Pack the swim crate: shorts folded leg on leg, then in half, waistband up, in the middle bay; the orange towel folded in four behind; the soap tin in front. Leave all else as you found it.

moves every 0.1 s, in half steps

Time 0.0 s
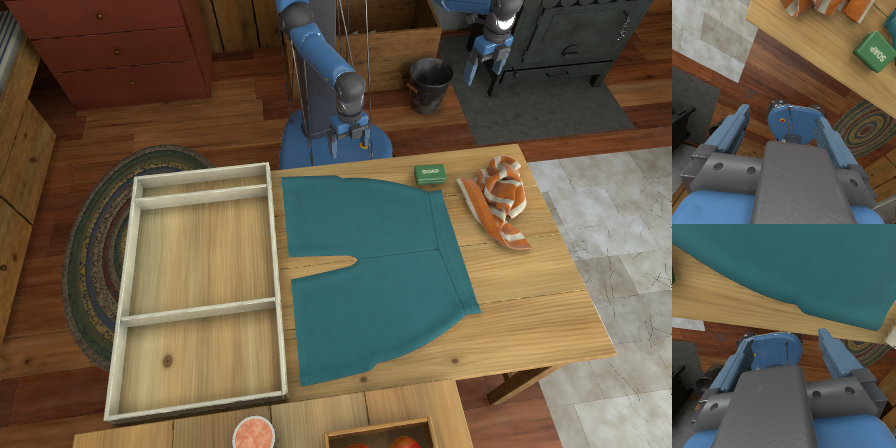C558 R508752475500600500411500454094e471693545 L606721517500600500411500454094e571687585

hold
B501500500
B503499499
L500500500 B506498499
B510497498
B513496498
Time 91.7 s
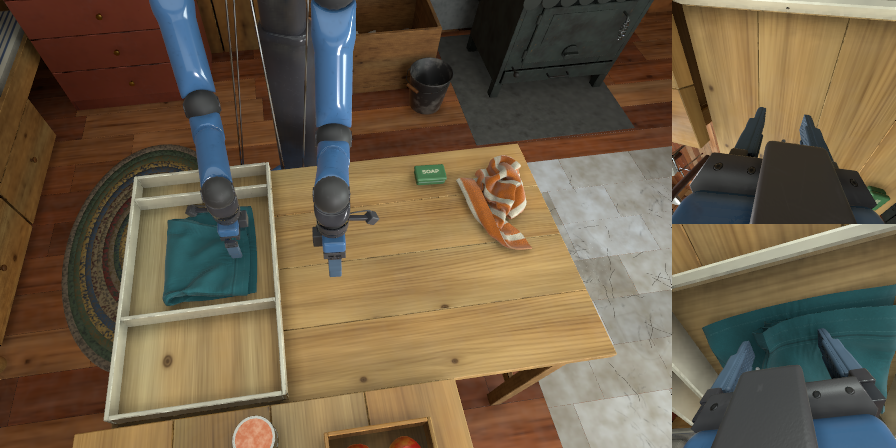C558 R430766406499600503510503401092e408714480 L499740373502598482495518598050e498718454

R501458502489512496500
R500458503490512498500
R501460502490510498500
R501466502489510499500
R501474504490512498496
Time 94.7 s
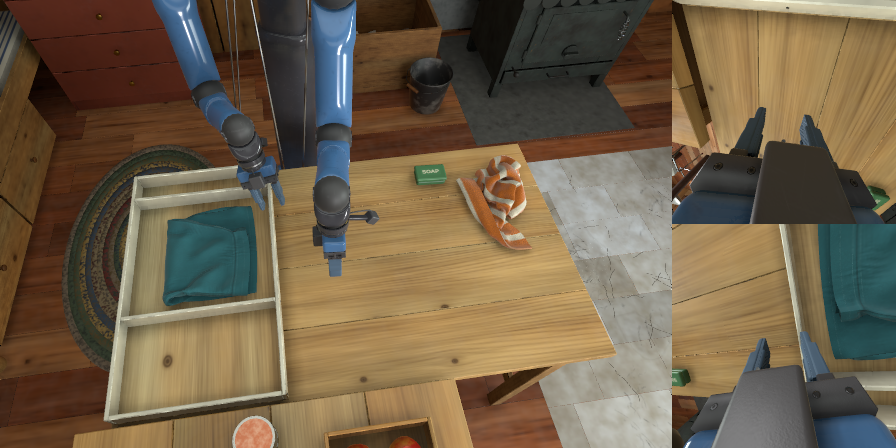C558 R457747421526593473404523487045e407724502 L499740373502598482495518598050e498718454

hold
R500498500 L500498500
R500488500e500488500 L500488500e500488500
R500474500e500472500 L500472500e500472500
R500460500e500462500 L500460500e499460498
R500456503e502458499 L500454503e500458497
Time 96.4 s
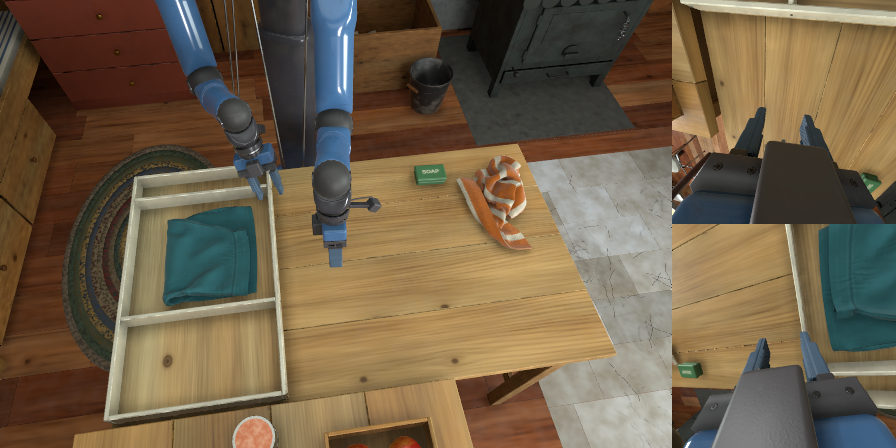C558 R458735421526593473404524487045e408712502 L499728373503598482495518598050e499706455

B492514501
B489518502
B487521503
B485524503
B484527503
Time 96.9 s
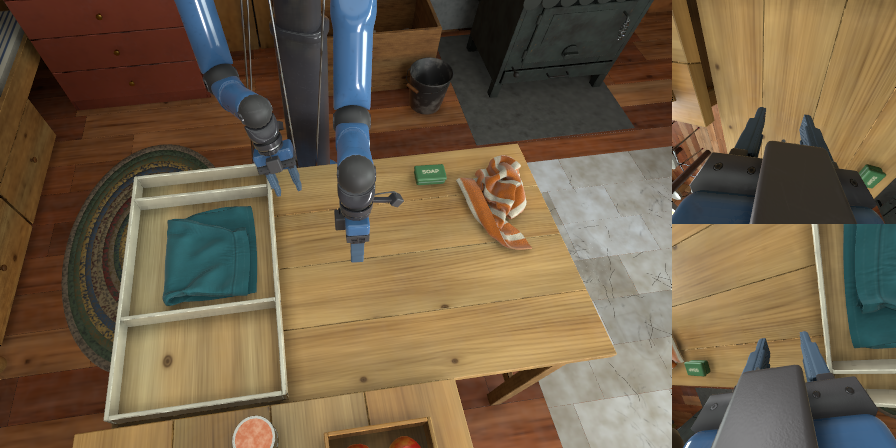C558 R471735425526593473404523486045e420712505 L513728377503598482494518598050e511706458

B482530504
B480533504
B478535504
B477537504
B476539505
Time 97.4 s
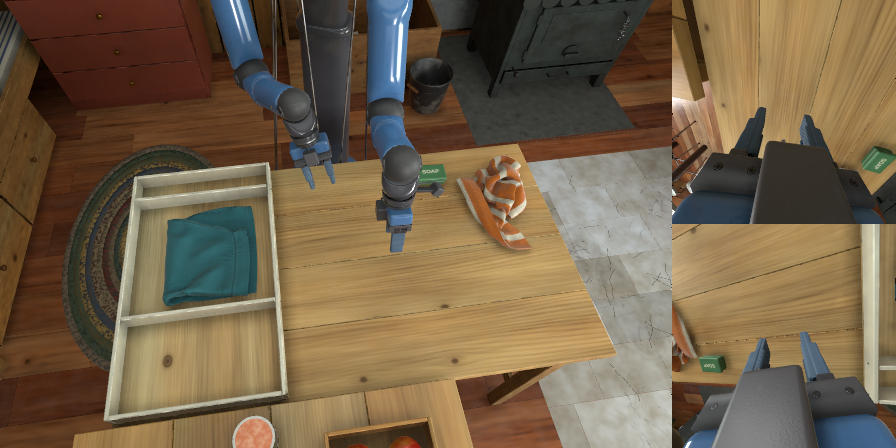C558 R493735431527593473404523485045e442712510 L536728383503598482492518598050e533706465

B475541505
B475541505
B475542505
B474543505
B474543505
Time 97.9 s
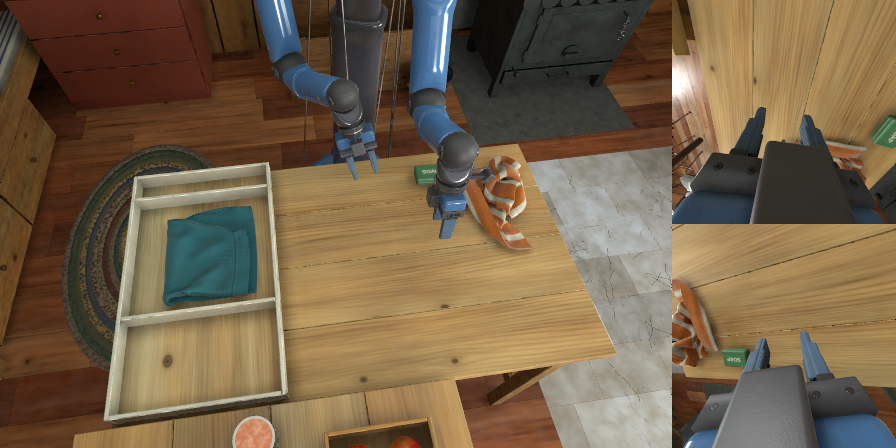C558 R519735438527593474404523483045e469712517 L563728391503598482490518598050e561706474

B474542505
B474541505
B475540505
B476539505
B477537505
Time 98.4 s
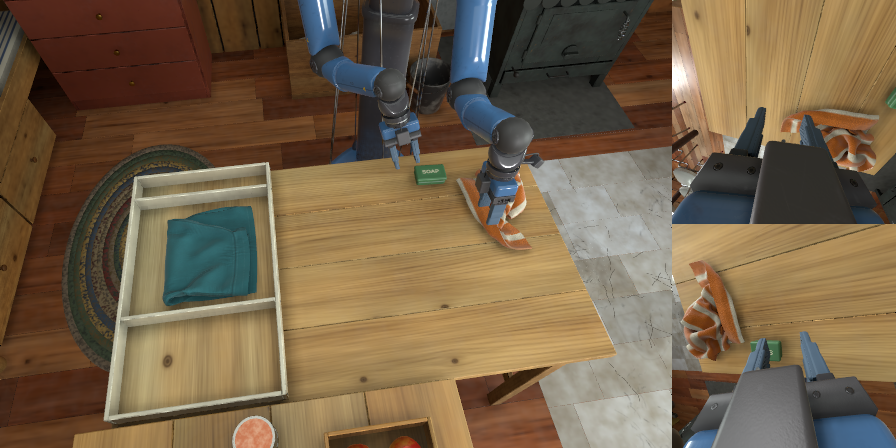C558 R550735448528593474405523481045e495712525 L595728402503598482488518598050e588706483

B478535504
B480533504
B482531504
B484528504
B485524503
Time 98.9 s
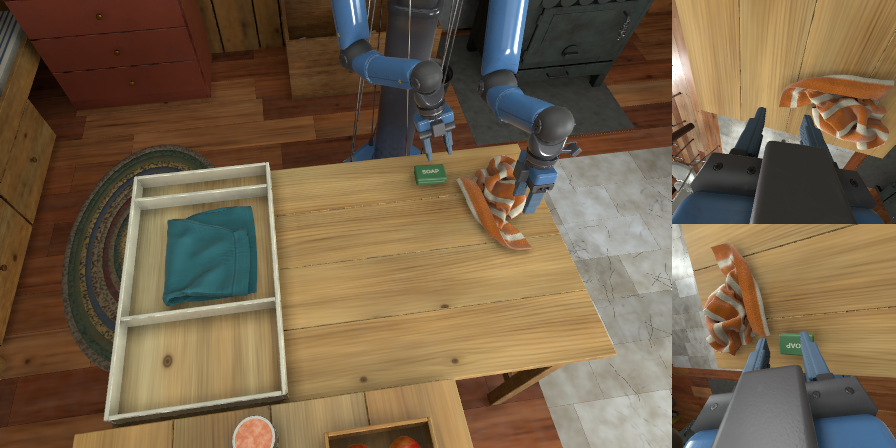C558 R572735455528593475405523479045e515712531 L617728410504598482487518597050e609706491

B487520502
B489517502
B492514502
B494510501
B496506500
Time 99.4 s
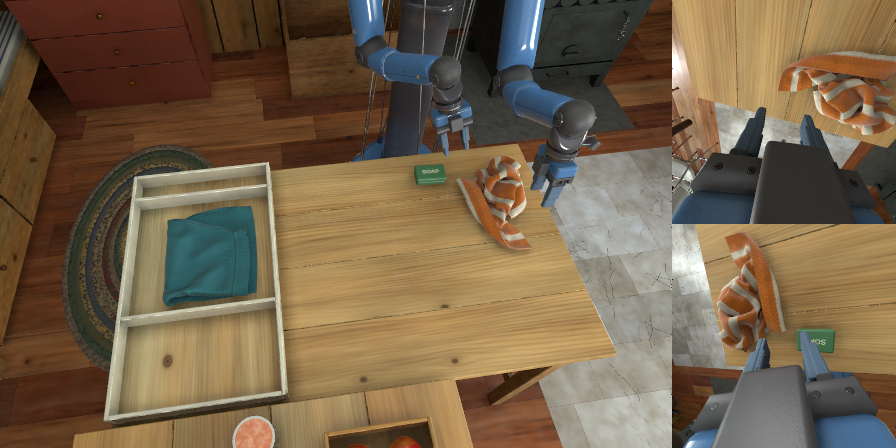C558 R582734458528593475405523479045e525712534 L628728414504598482486518597050e620706495

hold
hold
hold
R508510501498502504500 L499518496504500505500
R521520503497502508497 L502538490506500510497
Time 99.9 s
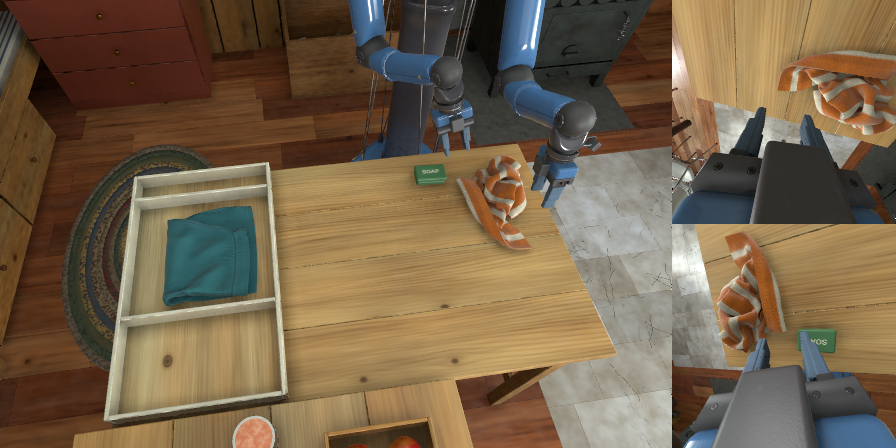C558 R583736458527593474405522479045e526712535 L628729414503599484486516598050e621706495

R527522503498502510500 L505544488508502512500
R527522503498504510500 L504542486506502510500
R523522502497504508500 L501540489506500510500
R520522501497502508500 L499536490506500510500
R518520503495502510500 L499534490506502510500
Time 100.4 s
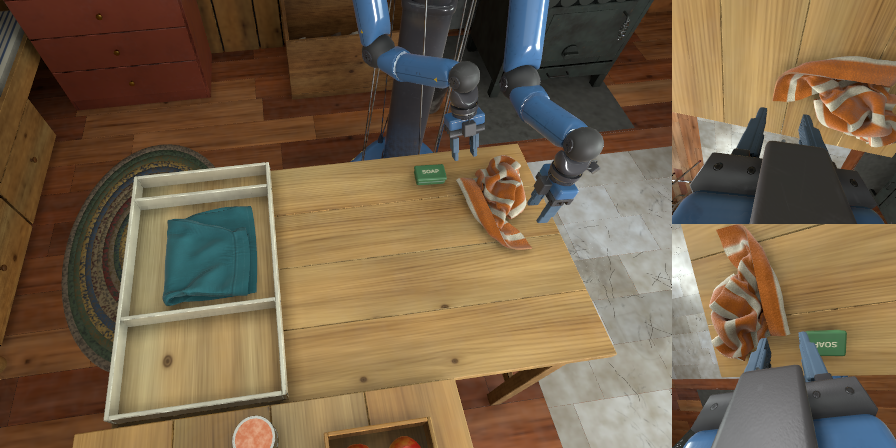C558 R590742459518594471403513481042e531711534 L629741410492599491485508599047e623704492

R518520503495504510500 L499534490506502513500
R518522503497504508500 L501534492508500512497
R517522501498504510497 L502532490506500510500
R513518502497502508500 L502532493506502510500
R508512501497502505500 L500526494506502510500
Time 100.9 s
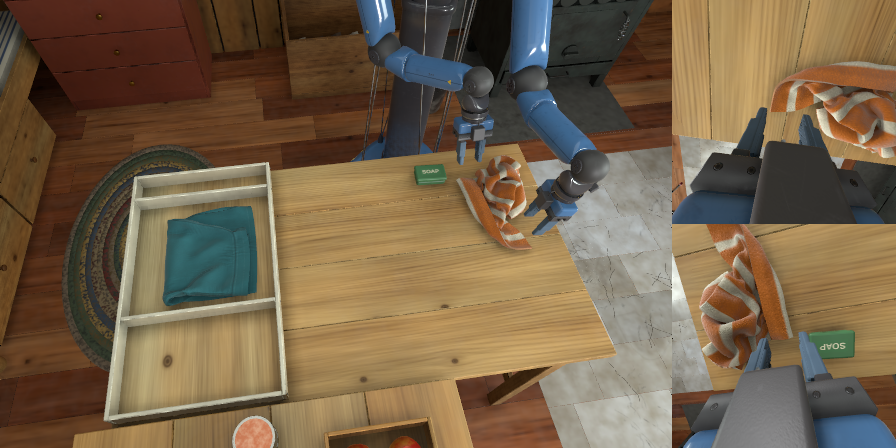C558 R595748460508594468401503484042e535710534 L629751408481598498486499599044e626701487

R503506500 L497514497
hold
hold
hold
L501500502
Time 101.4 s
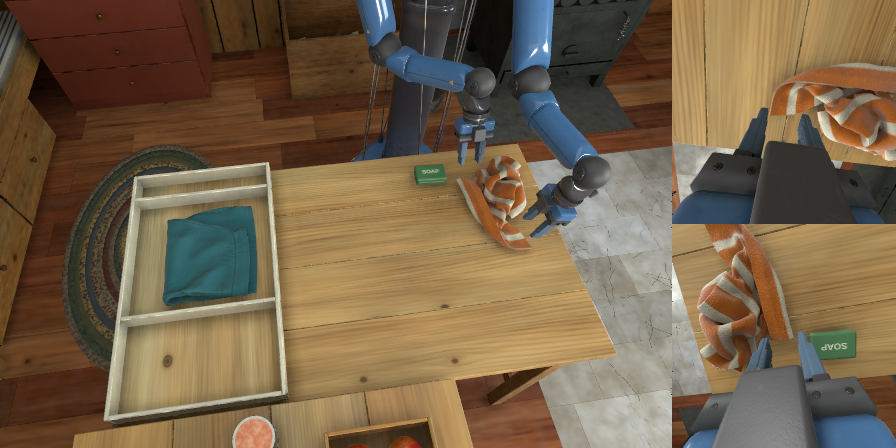C558 R595749460507594467401502485039e535709534 L629753407478598499487498599044e627700486

hold
hold
hold
R501508502507500502500 L499508498501500502500
R503518503515500505500 L500518497
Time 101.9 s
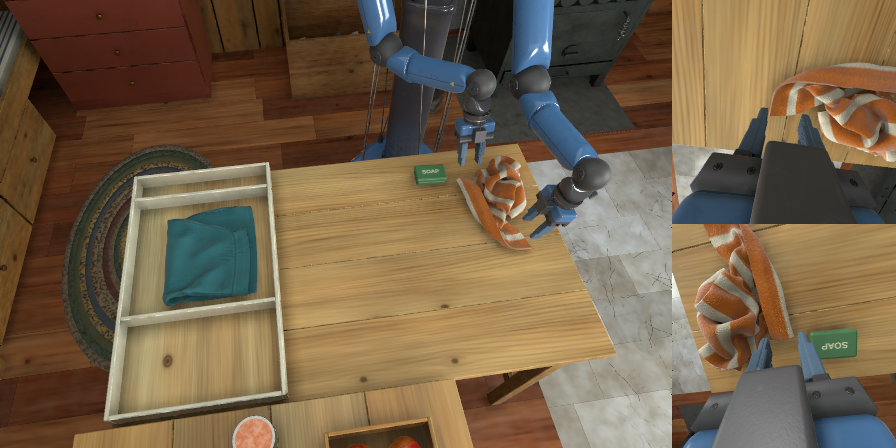C558 R595750460506595471401501485039e536709533 L629754407478597500487497599044e627700486

R503520503518500506500 L500520497501500502500
R504520502518500503500 L500522497500500503500
R505520503517500504500 L502522499500500503500
R505520506517500504500 L502520499501500502500
R505522506514500504500 L502518499501500502500
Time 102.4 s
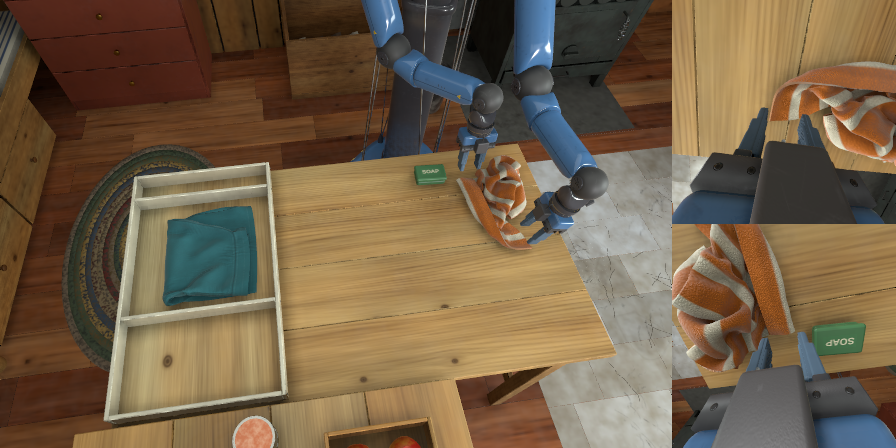C558 R596756461502599486401500485039e540706527 L629760406476597501487496599044e628699484

R508522506508500503500 L500520497501500502500
R511522506508500503500 L500520497501500502500
R512522505508500503500 L500520497500500503500
R514522507508500503500 L502520499
R514520507508500503500 L502518499501500502500
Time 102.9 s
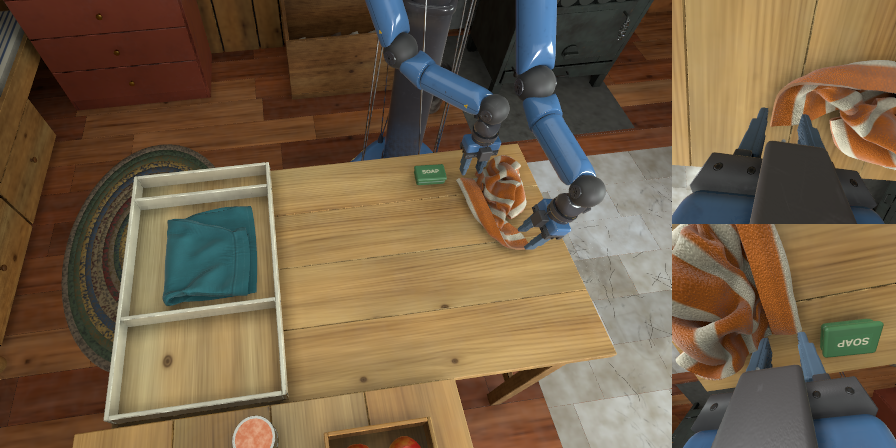C558 R600763463498600495401497485039e545702523 L629766406474596502487495599044e628697482

R508512503 L500510500
hold
hold
R498500501
hold
hold
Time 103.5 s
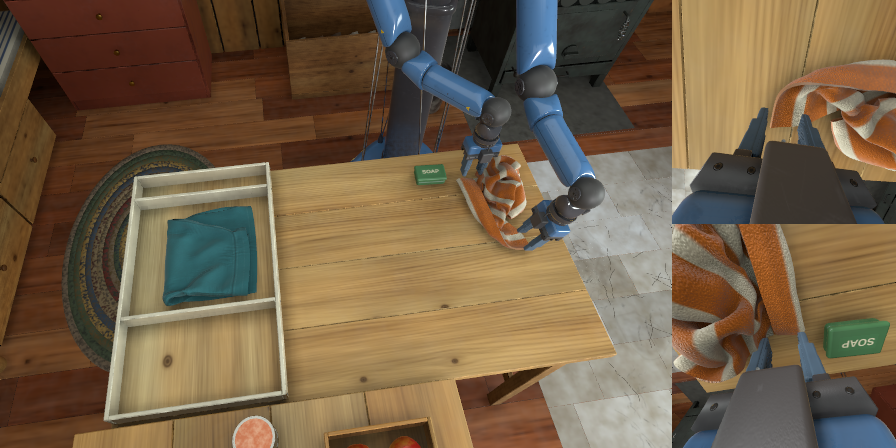C558 R601764463498600496401497485039e546701522 L629767406473596502487494599044e629697481

L500500500
R501500502
hold
R500500500
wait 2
R500506500 L500504500
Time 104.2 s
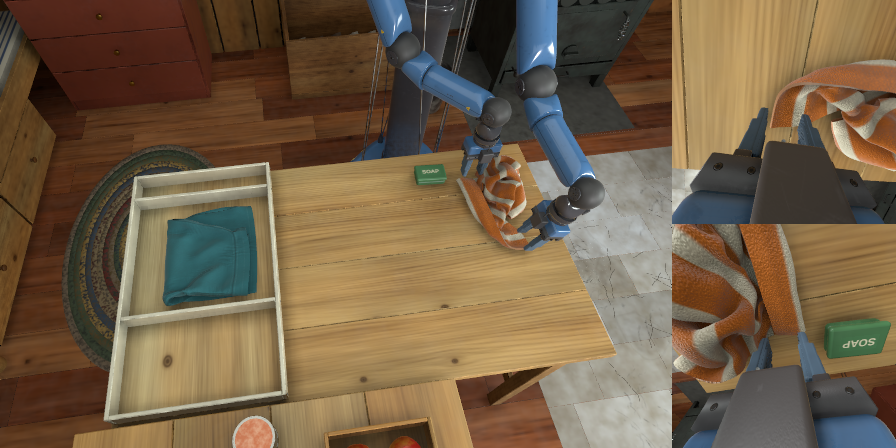C558 R601764463498600496401497485039e546701522 L629767406473596502487494599044e629697481

R500512500 L500508500
R500512500 L500510500
R500512500 L500510500
R500512500 L500510500
R500514500 L500508500
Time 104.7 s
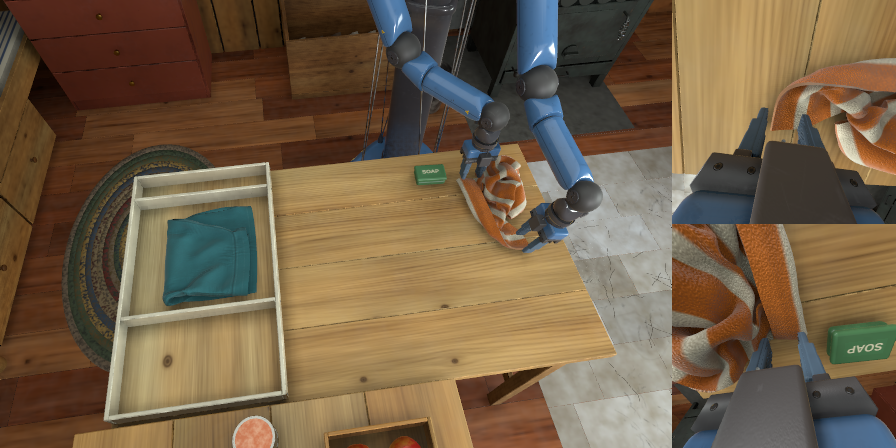C558 R601768463497600496401497485039e546701522 L629770405473596502487494599044e629696481

R500514500 L498508501
R500512500 L498510501
R500512500 L500510500
R500512500 L500508500
R500514500500500500497 L500508500
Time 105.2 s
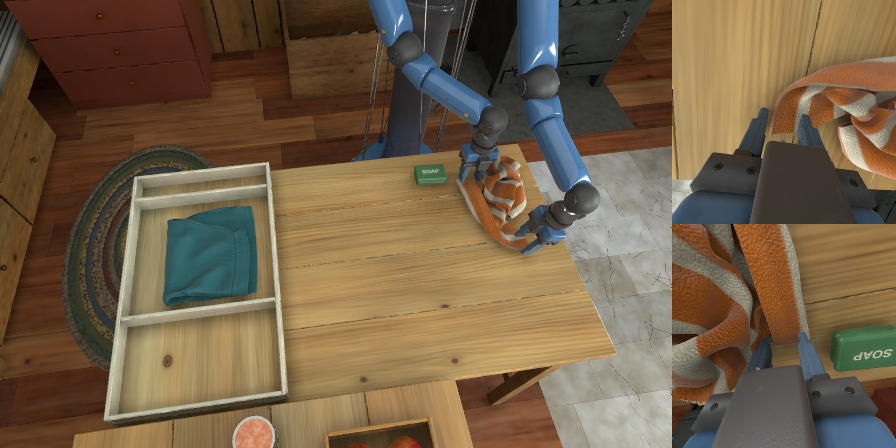C558 R601772463497600496401497485039e547701521 L629773406473596502487494599044e629695480

R500514500500500500509 L500510500
R500512500 L500510500
R498512501 L500508500
hold
R498508501
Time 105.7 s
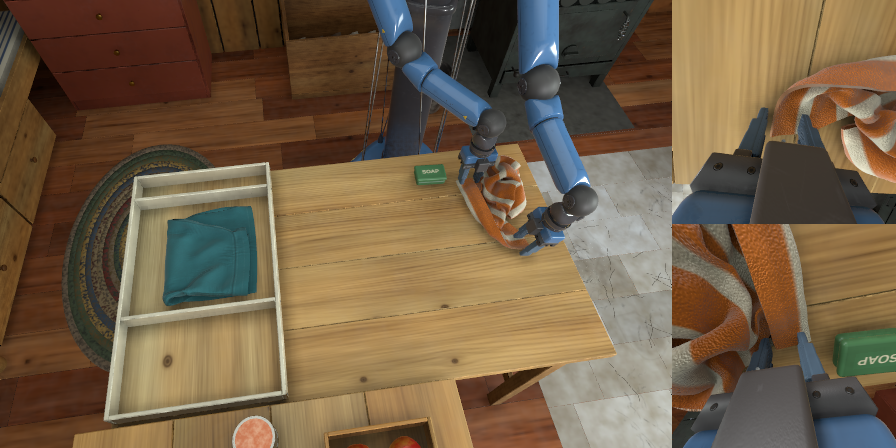C558 R601774463498600496401497485038e547700521 L629775406474596502487494599044e629695479

hold
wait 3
R498506501501500504495 L500502500500500500494
R498506501501500504490 L500502500500500500489
R496508501501500504490 L501502502
R494506502500500503490 L500502503501500502484
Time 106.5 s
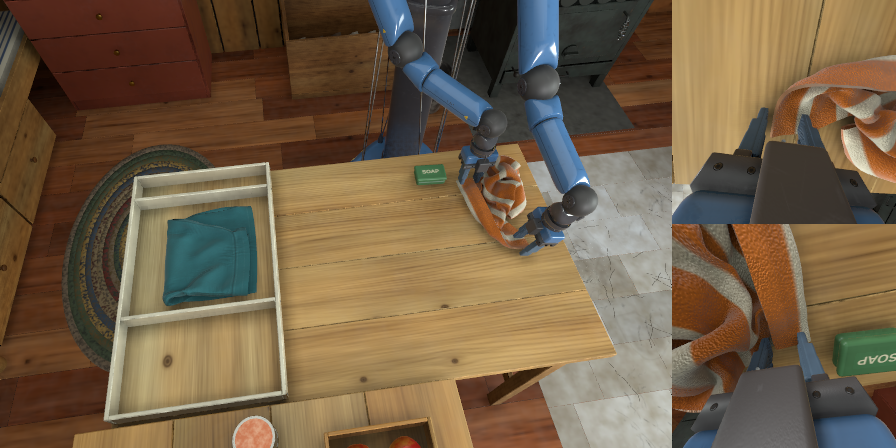C558 R601774462497600496401496485031e548700520 L629775406474596502487494599042e629695479

R491508502500500503493 L500502506
R490508501501500504490 L498502504503500500494
R490506501501500504496 L498502504
R492508499501500504497 L500504503501500502495
R490508501 L500502506503500500500
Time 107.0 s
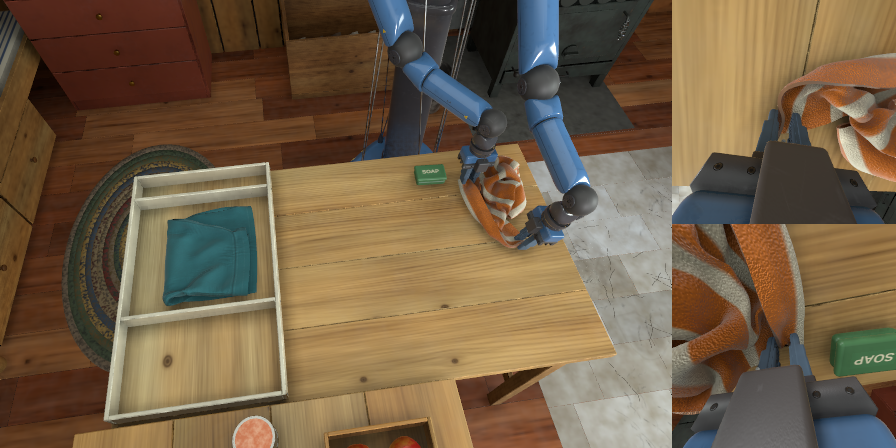C558 R600774462495600496401495485018e548700521 L629775407473596504487492599018e629695479

R491506502501502504493 L500502506503502500495
R491508502 L498504504503502500500
R490508501501500504497 L500502506503500500495
R490506501500500506500 L498502507506500500500
R490508501500500506495 L498504507506502500495
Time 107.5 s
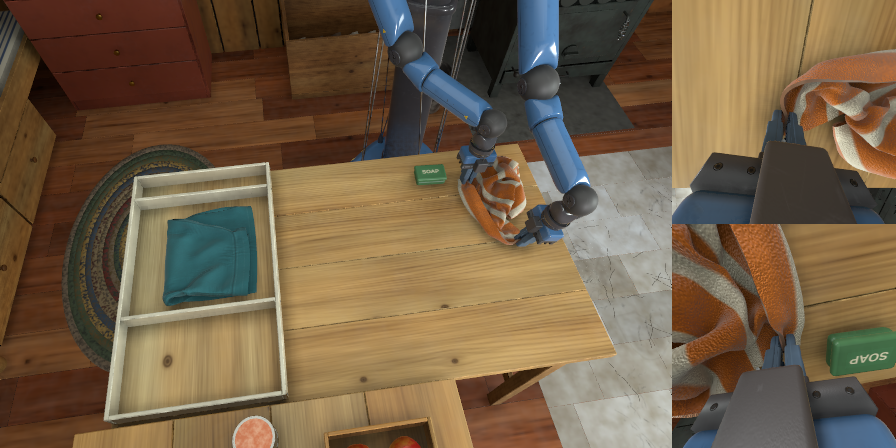C558 R598774462493600495401492486008e548700521 L629774409473596507488489599009e629695479

R491508502500500506500 L500504506504502502495
R493506501501500507500 L501506504
R493508501501500507500 L501504504503500500500
R492508499501500507500 L500504506
R493506501500500506490 L500504506
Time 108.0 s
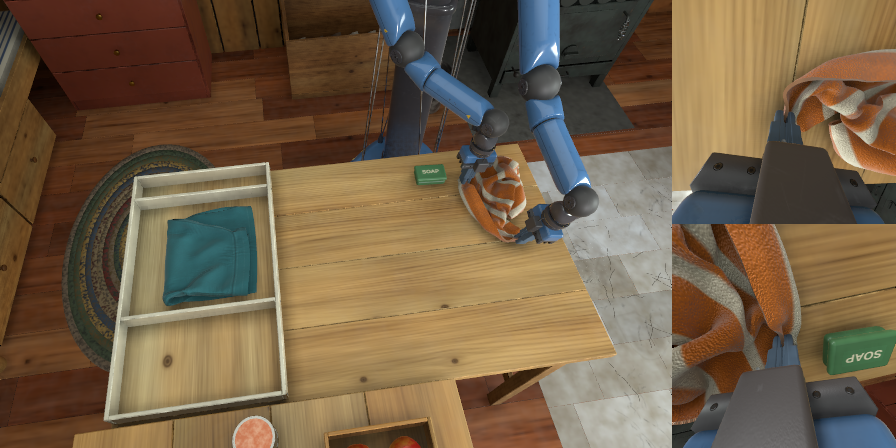C558 R597774462488599494402487485003e549699520 L629774410472596510489487598003e629694478

hold
hold
hold
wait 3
R494504502 L498500501
R494492502e500484497 L498490501e500486500
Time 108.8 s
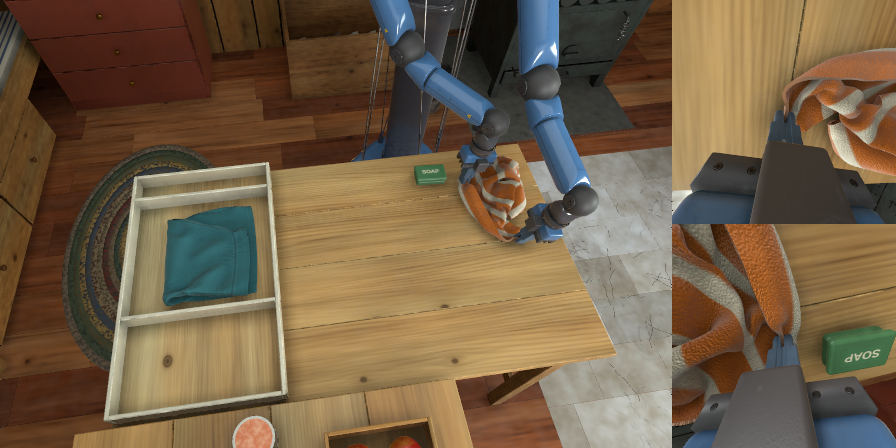C558 R597774462488599494402487485003e549699520 L629774410472596510489487598003e629695479

R496476501e502464496 L500472500e500466500
R498458501e503456497 L500456500e500458500
R498446501e500458500 L500446500e498462504
R498450501e500460500 L498448501e500462503
R498458501e502458499 L500458500e500460500
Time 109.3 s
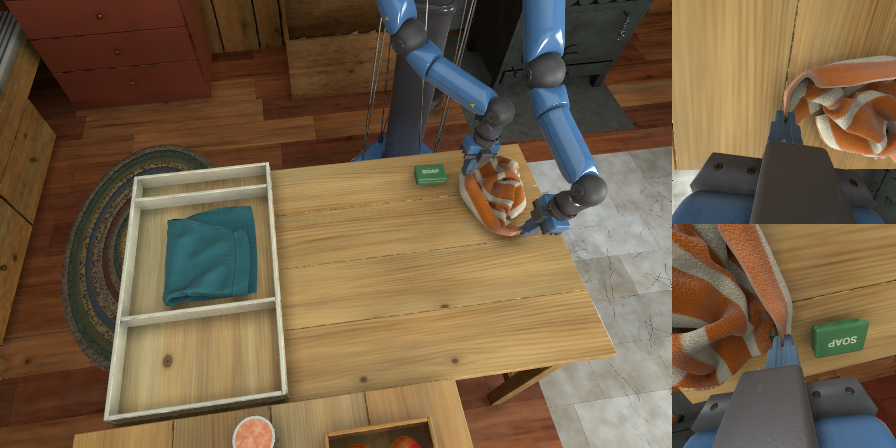C558 R597762462487599494402486485003e548689520 L629762410472596510489486598003e629685480

R498462501501500502500e502458499 L500462500e500460500
R500462500e502460499 L502462499e500460500
R500462500e502460499 L500462500e500462500
R500462500e500460500 L500462500e500460500
R501470502e502460499 L500470500e500458497
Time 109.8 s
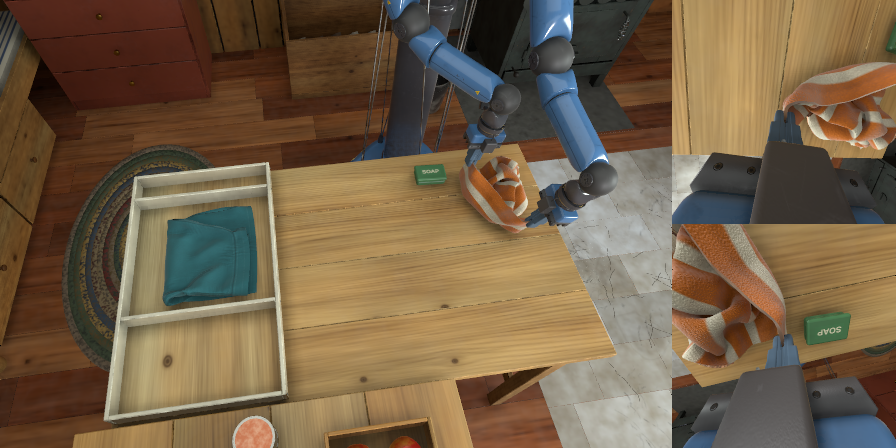C558 R596753462487599495402486485003e549678520 L629753410472596510489486598003e629674479

R501484502e503468497 L500484500e502468496
R500496500e502486499 Le502486499
Re498500501
hold
L500498500
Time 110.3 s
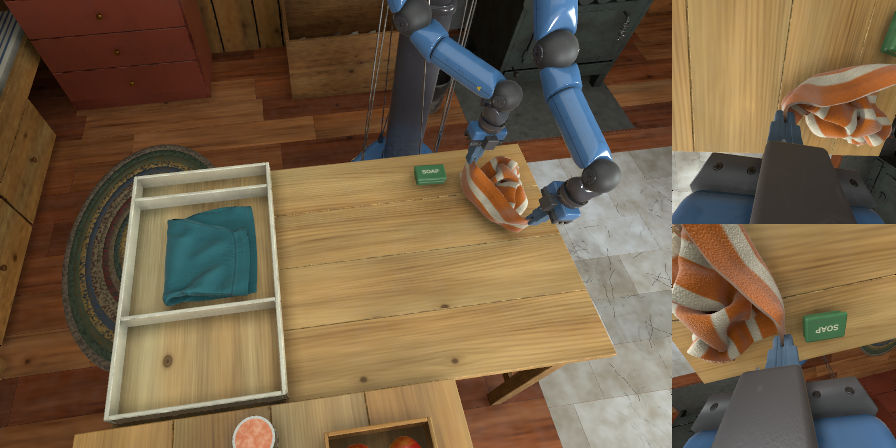C558 R597750462487599495402486485003e549674520 L629750410472596510489486598003e629670479

hold
hold
hold
hold
R491482492500490494500 L506482500495504497500
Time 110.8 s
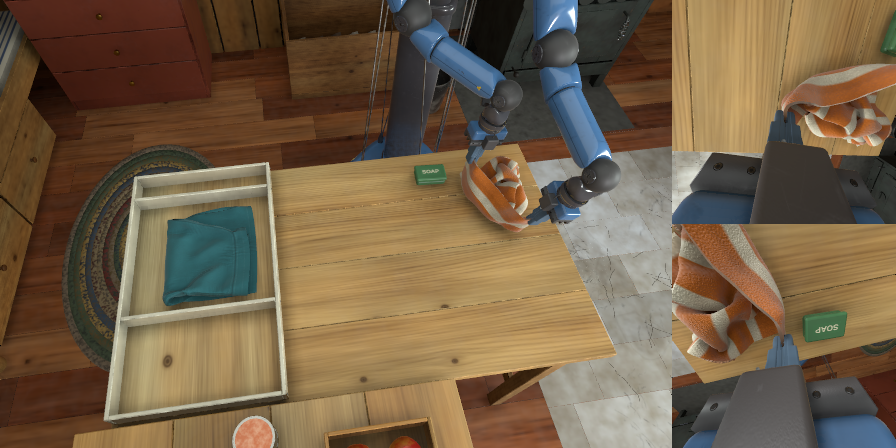C558 R596750462487599495402486485003e549674520 L629750410472596510489486598003e629670479

R481466484500478487500 L510466499490510495500
R476462484500472487500 L511460501490512495500
R476462484500472487500 L511460501490510495500
R479462481500472487500 L511462501490510495500
R479462479500472487500 L511460498490512495500
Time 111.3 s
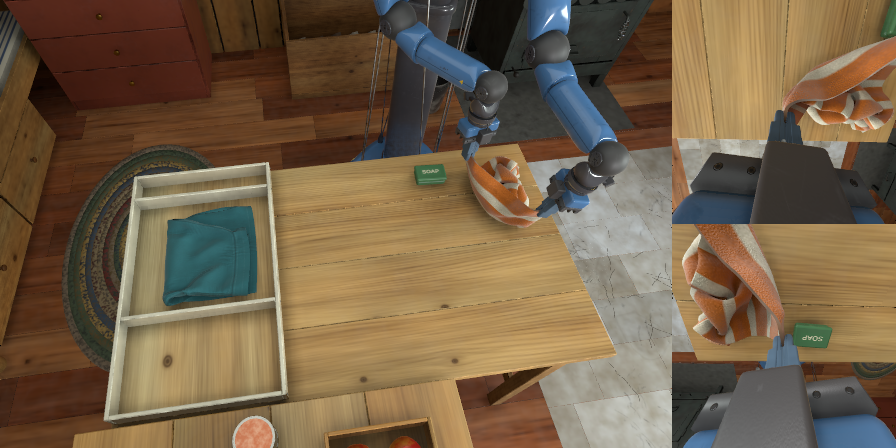C558 R591740457501600493407498462003e540679523 L632740410478597503498496600003e628675486

R479462479496476493500 L511462498489512494500
R479462476493478501500 L510462499488512495500
R479460476490478504500 L507460502490512495500
R479458476489478502500 L507458499490510495500
R478460474489478502500 L506460500490510495500
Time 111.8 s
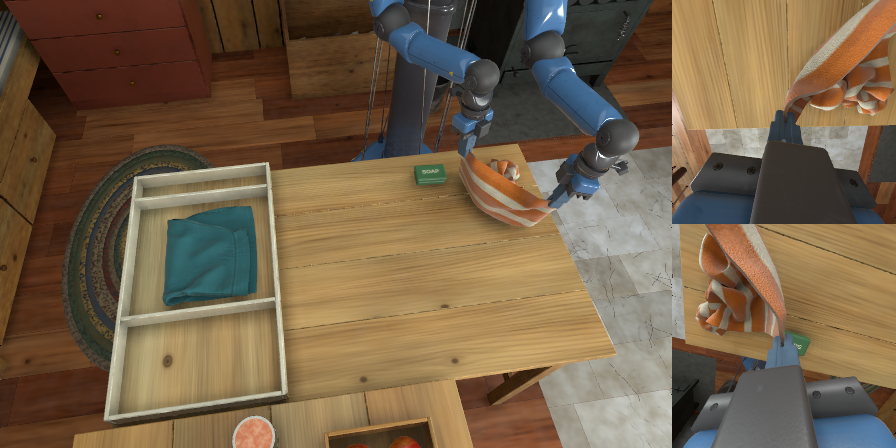C558 R585729451505599487418496443003e536681523 L635728410483598495509506599003e627678490

R479460473490478504500 L507460502490512495500
R481460472490478504500 L506460500490512495500
R481458472490478504500 L504460499489510494500
R481458474490478504500 L504460499488510495500
R482458476489478502500 L503458500489512496500
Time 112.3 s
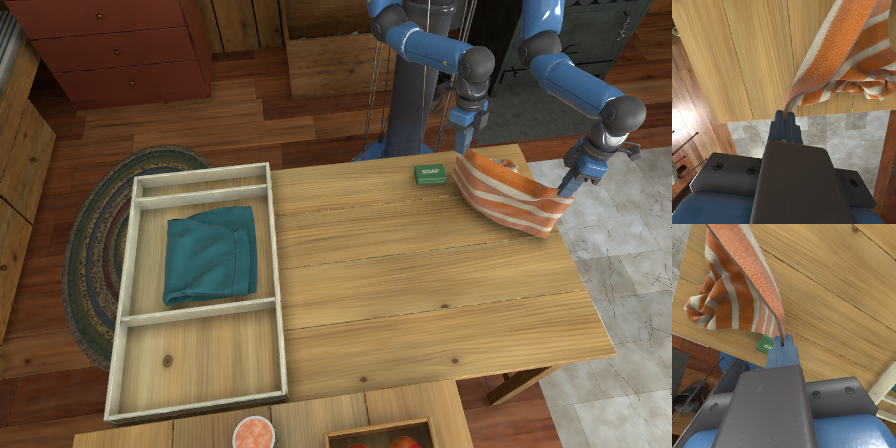C558 R579717443506597478432488427003e534680521 L636717410487598487520516597003e627680493

R482458476489478502500 L501458502490512495500
R483458478490478504500 L501458502490510495500
R485456479490482506500 L500458500487504498500
R484456482489488509500 L500458500487498500500
R486456483488492510500 L498458501489496502500
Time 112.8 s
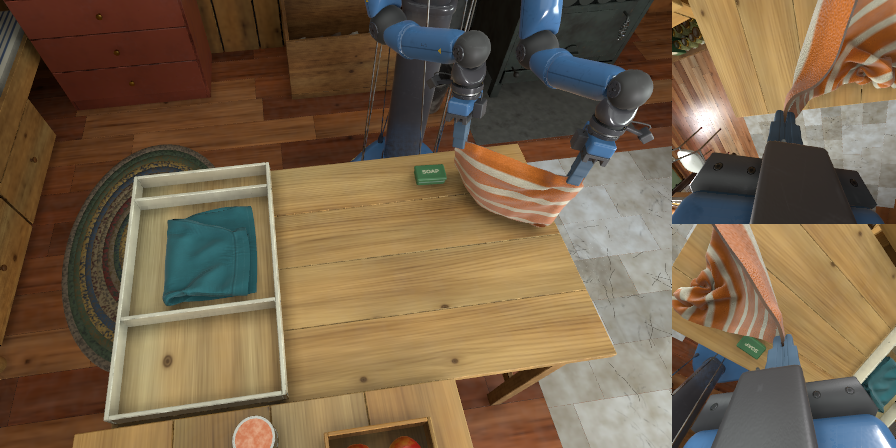C558 R574705437506595469447477419003e534679519 L636705410489597477526525593003e627681495

R486458483488492510500 L498456501489496502500
R486458483489490509500 L500456503486496502500
R486456483489490509500 L500456503486496502500
R486454483488492510500 L497456503487496500500
R486456483487492509500 L497456503487496500500
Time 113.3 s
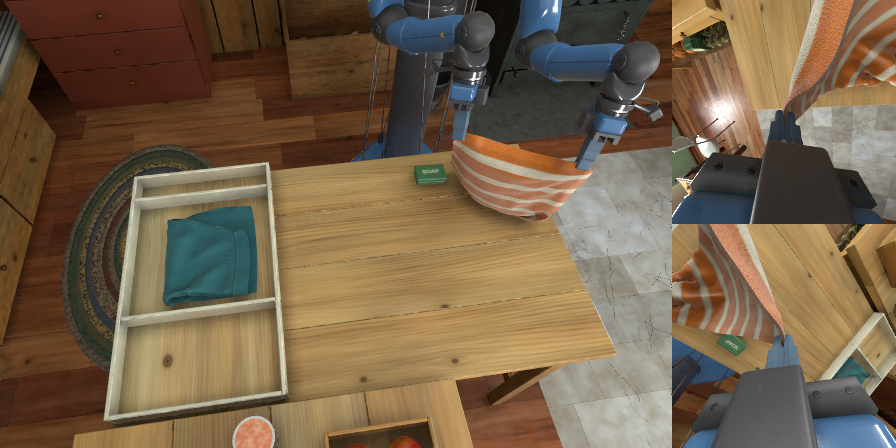C558 R570693432500591459456464418003e535678516 L636693410489593465522537590003e627682497

R488456484489492509500 L497456503487496503500
R488456484489492509500 L497456503487496503500
R487454485488490510500 L495456504487496500500
R488456486488490510500 L494456505487496500500
R488456486488492510500 L493456504486494502500
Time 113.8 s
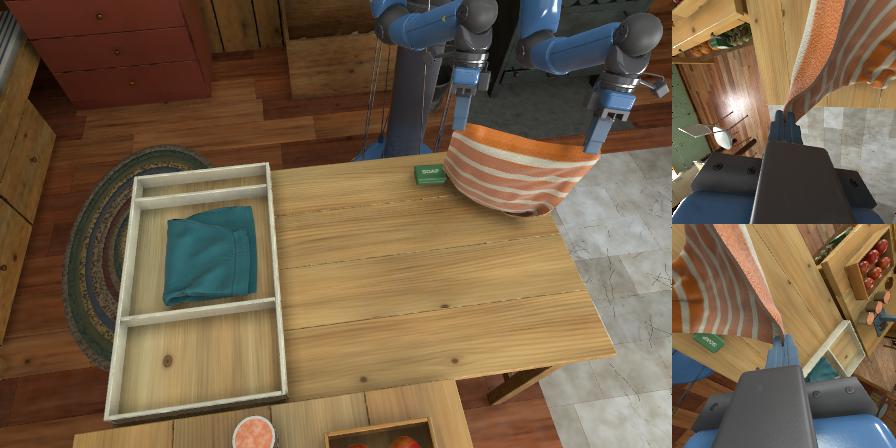C558 R567681427496586450467452419003e536676514 L635681411489588453518548586003e627682497

R487454488488492510500 L493454504486494502500
R490452488488490508500 L493454504487496503500
R490454488489490509500 L493454504489496502500
R490454488488492510500 L491454505487496500500
R491454489488492510500 L491454505486496502500
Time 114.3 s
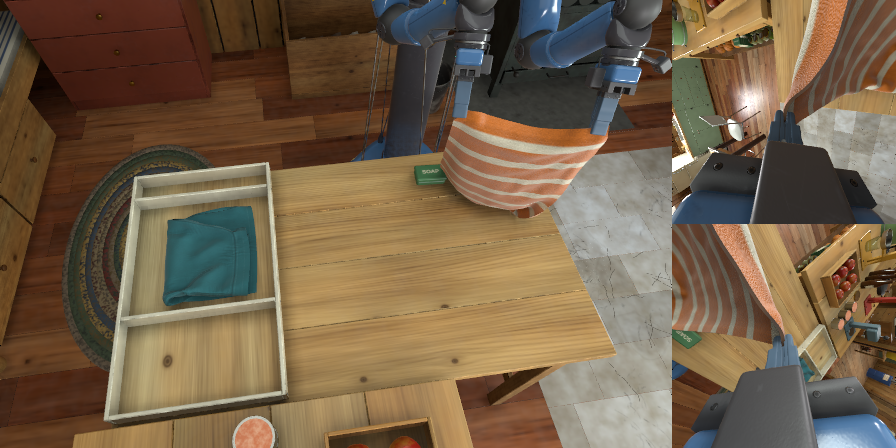C558 R564668424493580440479440423003e538674511 L633668412490581442513559580003e626682497

R492454491489492509500 L491454505486496502500
R491454492489492509500 L490452506486496502500
R491452492488490510500 L488452505486496502500
R492454494488492508500 L488456505489496502500
R495474497493496504500 L493472504493498501500
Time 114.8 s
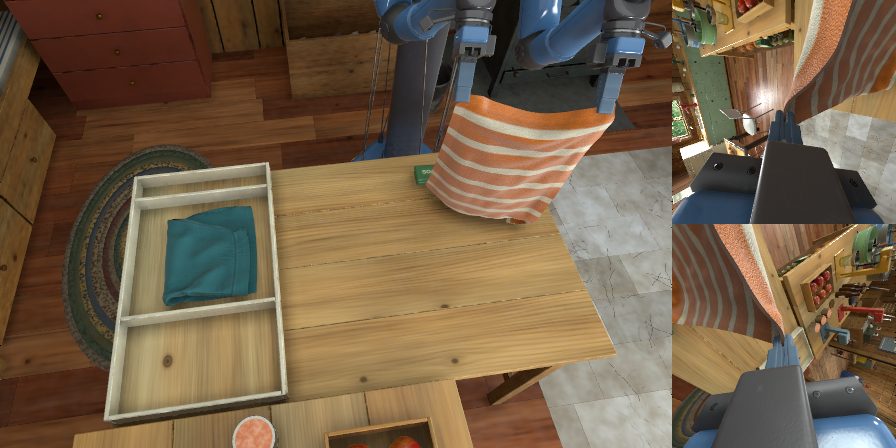C558 R562655422492573432490431428003e539672508 L630656414492572432509569572003e626681495

R499492498497498503500
hold
hold
hold
hold
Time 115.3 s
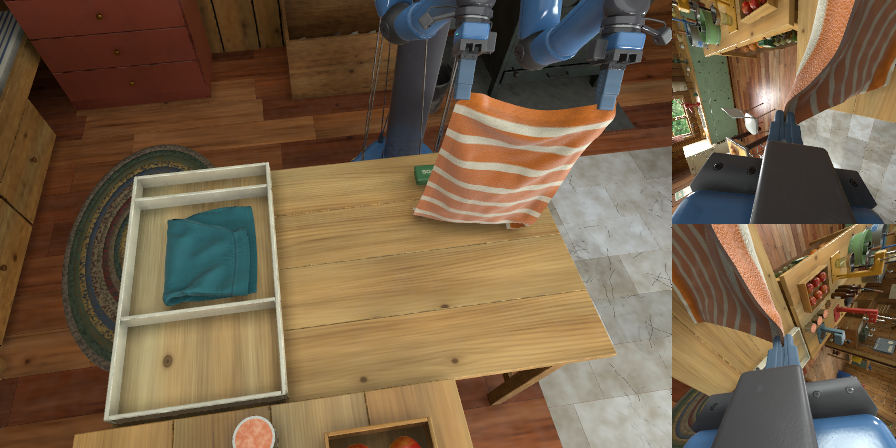C558 R561655421492572431491431429003e539672508 L630655414492572431509570571003e626681495

hold
hold
hold
hold
hold
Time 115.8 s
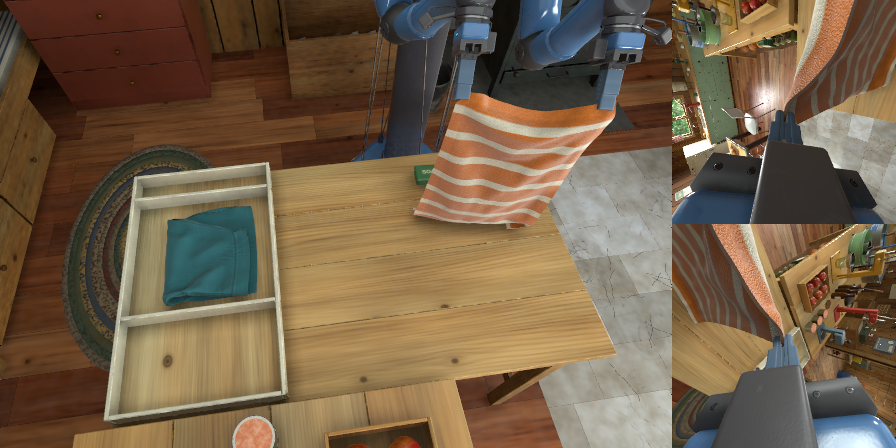C558 R561655421492572431491431429003e539672508 L629655414492572431509570571003e626681495

hold
hold
hold
hold
hold
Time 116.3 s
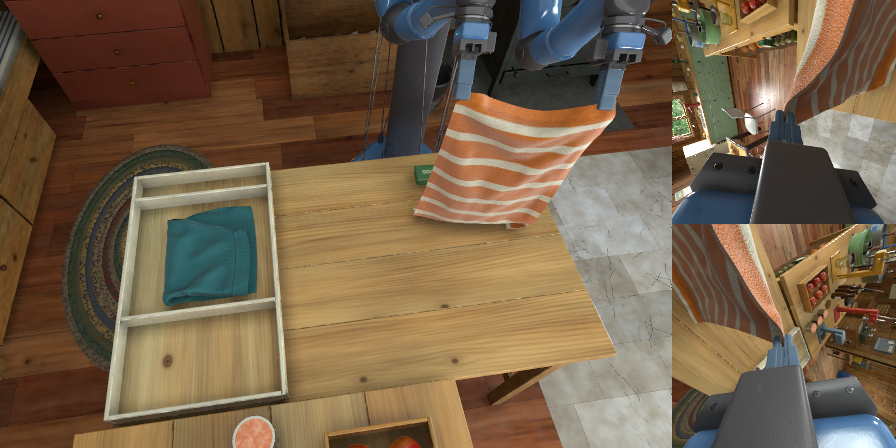C558 R561655421492572431491431429003e539672508 L629655414492572431509570571003e626681495

hold
hold
hold
hold
hold
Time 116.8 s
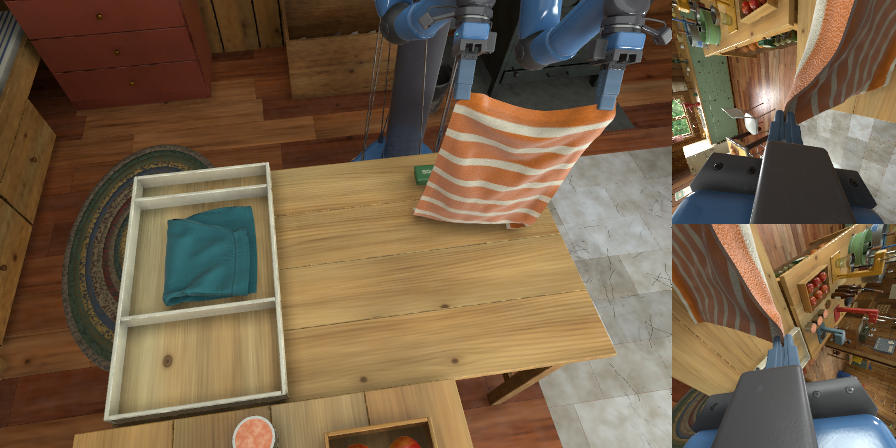C558 R561655421492572431491431429003e539672508 L629655414492572431509570571003e626681495

hold
hold
hold
hold
hold
R495490507496504501500 L493490498496504501500
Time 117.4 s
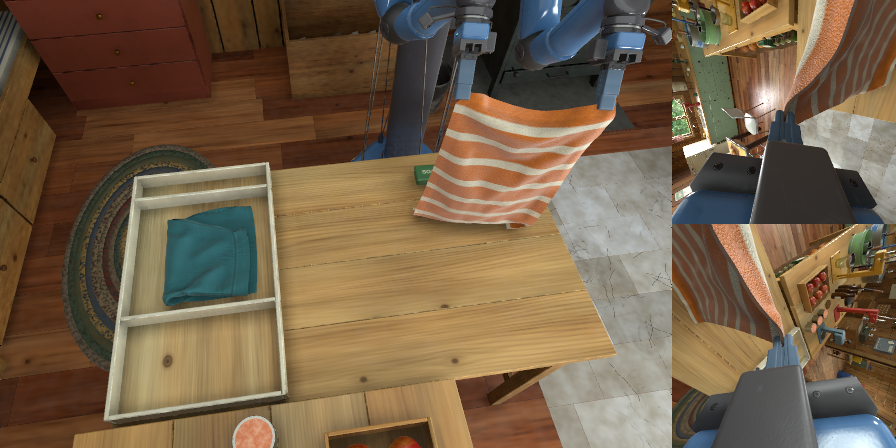C558 R561654421492572431491430429003e539672508 L629654414491572431509570571003e626681495

R492482515493508501500 L486482493493508501500
R490478516493510501500 L486478493491508502500
R490478516493510504500 L486478493491510502500
R490478516493510504500 L485478492491510502500
R492480515491510502500 L485480492491510502500
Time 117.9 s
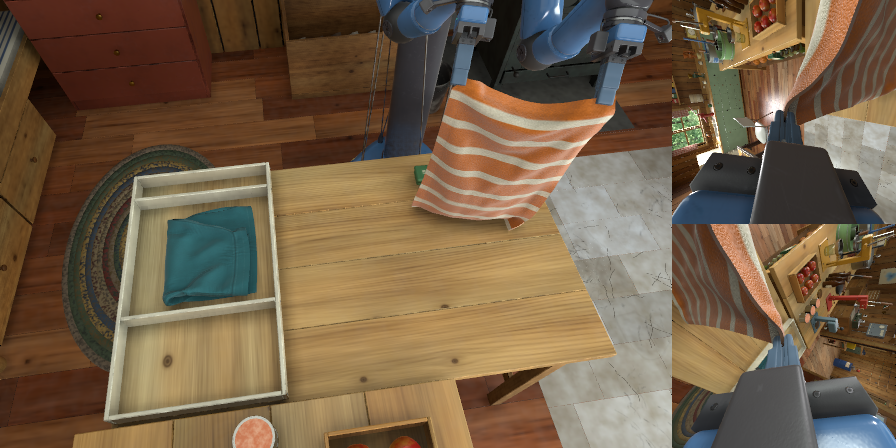C558 R559649426484567427486425435003e541672510 L625649411484566427514575564003e626680493

R491480513491510502500 L485480495491510502500
R489480515491510502500 L486480493491510502500
R490478516493510501500 L485478492491510502500
R490480516493510501500 L485478495491510502500
R490480516491510502500 L485480495491510502500
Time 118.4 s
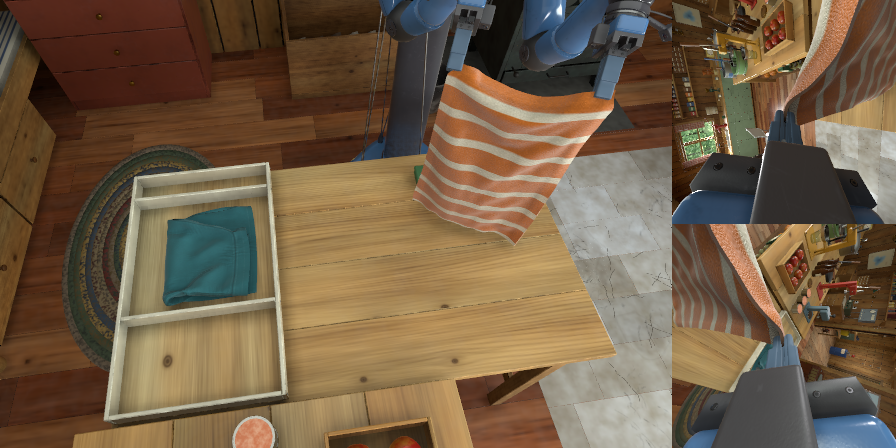C558 R556643430476561425481421442003e543672512 L621643409475560424518580557003e627679491

R492480515491508502500 L486480493491508502500
R495488510496506501500 L492488497
L497496500497502500500
R500498500
hold
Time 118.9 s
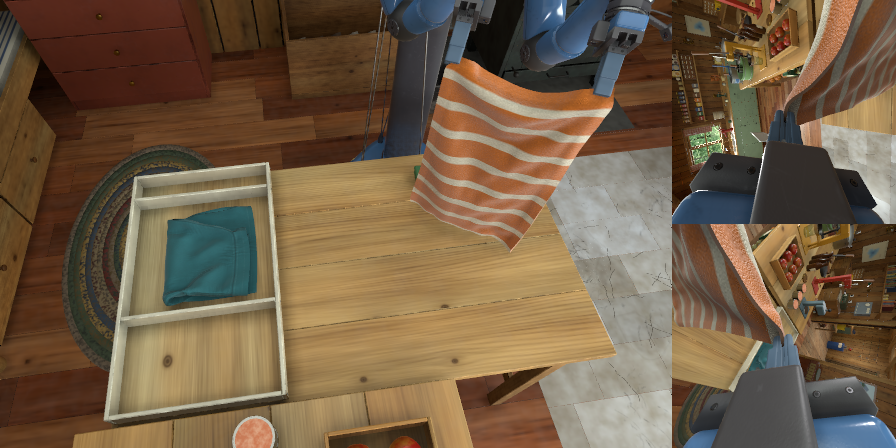C558 R555641432473559424480419445003e544672513 L620641409473557423519582554003e627678491

hold
hold
hold
hold
L500498500
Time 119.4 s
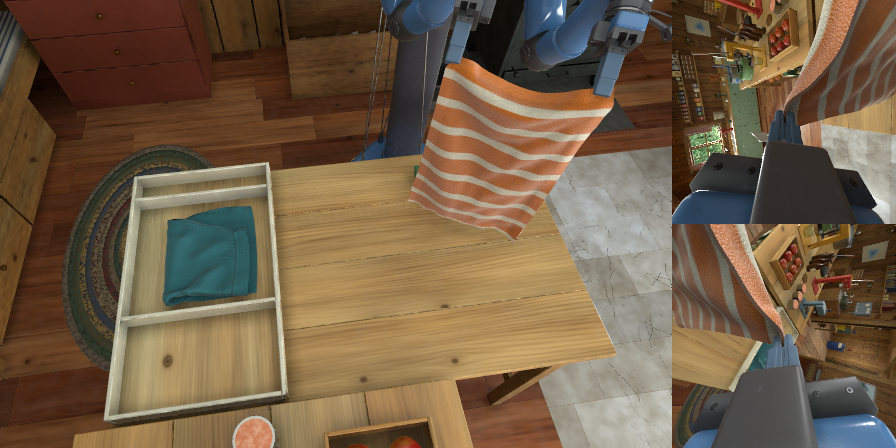C558 R555641432473559424480419445003e544672513 L620641409473557423519582554003e627678491

hold
hold
hold
hold
hold
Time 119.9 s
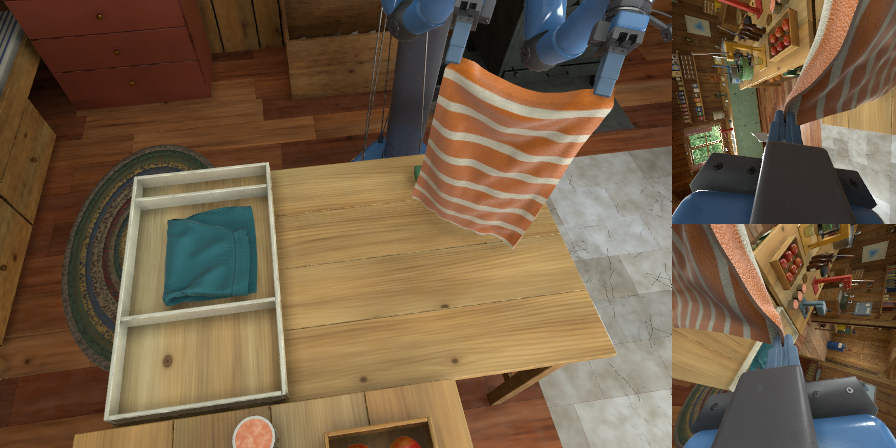C558 R555641432473559424480419444003e544672513 L620641409473557423519582554003e627678491

hold
hold
hold
hold
hold
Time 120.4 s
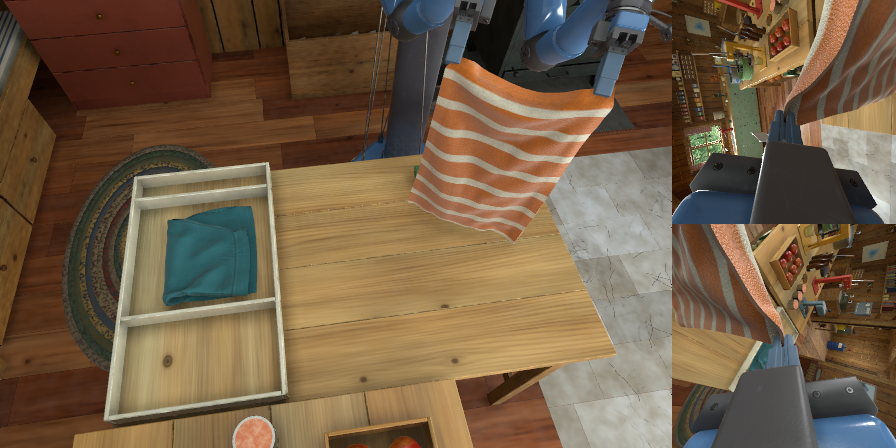C558 R555641432473559424480419444003e544672513 L620641409473557423519582554003e627678491

hold
hold
hold
hold
hold
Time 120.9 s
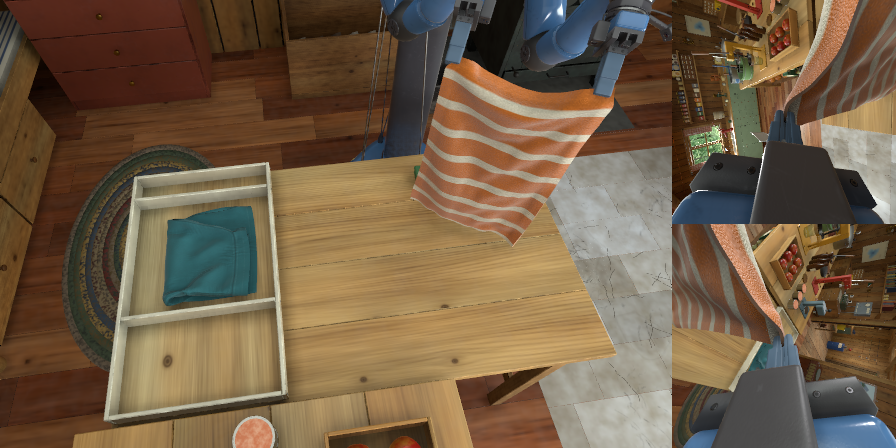C558 R555641432473559424480419444003e544672513 L620641409473557423519582554003e627678491

hold
hold
hold
hold
hold
